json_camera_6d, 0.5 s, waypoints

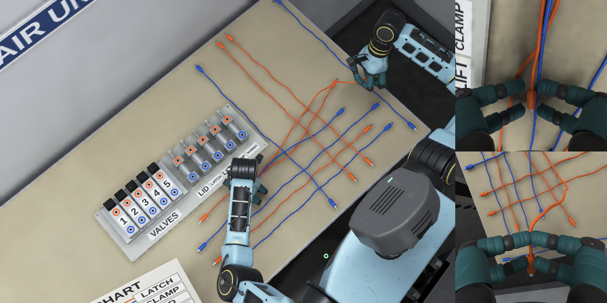R 386 -197 1653, -13 56 82, -40 -79 47, 0, tips 19 -5 107, 19 5 107, -19 10 107, -19 -10 108. L 56 120 1760, 5 31 95, 84 50 -21, 13, tips 19 15 109, 19 -14 109, -19 -15 109, -19 15 109. Base. Camera 1703, -4 -33 -94
{"right": {"position": [0.386, -0.197, 1.653], "rotation": [-0.909, 0.264, -0.323, -0.396, -0.788, 0.471], "gripper": 0.000, "thumb": [0.019, -0.005, 0.107], "index": [0.019, 0.005, 0.107], "middle": [-0.019, 0.010, 0.107], "ring": [-0.019, -0.010, 0.108]}, "left": {"position": [0.056, 0.120, 1.760], "rotation": [0.539, -0.808, 0.237, 0.840, 0.498, -0.214], "gripper": 0.013, "thumb": [0.019, 0.015, 0.109], "index": [0.019, -0.014, 0.109], "middle": [-0.019, -0.015, 0.109], "ring": [-0.019, 0.015, 0.109]}, "base": [0.000, 0.000, 0.000]}

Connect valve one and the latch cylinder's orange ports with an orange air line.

{"right": {"position": [0.387, -0.197, 1.653], "rotation": [-0.910, 0.257, -0.326, -0.393, -0.789, 0.473], "gripper": 0.000, "thumb": [0.019, 0.005, 0.098], "index": [0.019, -0.011, 0.091], "middle": [-0.019, -0.007, 0.092], "ring": [-0.019, 0.008, 0.091]}, "left": {"position": [0.064, 0.112, 1.771], "rotation": [0.539, -0.808, 0.237, 0.841, 0.498, -0.213], "gripper": 0.014, "thumb": [0.019, 0.015, 0.109], "index": [0.019, -0.014, 0.109], "middle": [-0.019, -0.015, 0.109], "ring": [-0.019, 0.015, 0.109]}, "base": [0.000, 0.000, 0.000]}
